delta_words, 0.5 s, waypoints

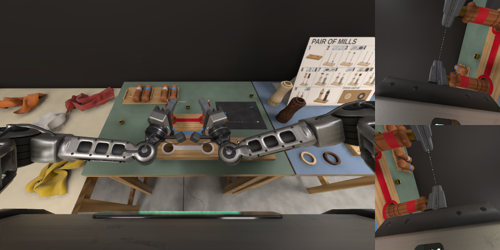R 55 331 336, -34 -9 94, 1 -100 -9, 0. L -50 330 336, 35 -8 93, -1 100 9, 0. Base. Head 0 55. Camera 487, 0 82 57, 100 0 0

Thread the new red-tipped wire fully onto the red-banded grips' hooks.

R up 1 away 2 tipnear 12 tipright 1 L away 1 tipnear 12 ccw 1 B500500500
